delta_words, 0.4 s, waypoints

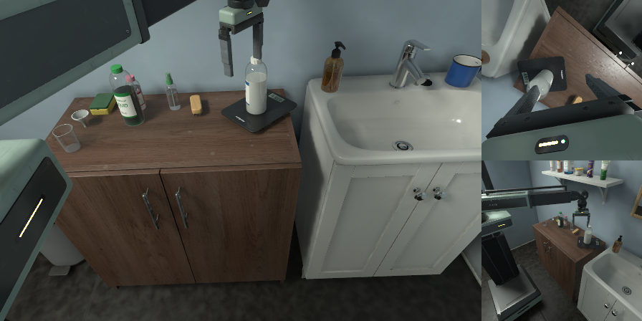R -6 363 756, 1 100 1, -65 1 -76, 110. Camera 587, -3 69 72, 100 4 0

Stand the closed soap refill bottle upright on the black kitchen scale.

R left 10 near 22 tipleft 1
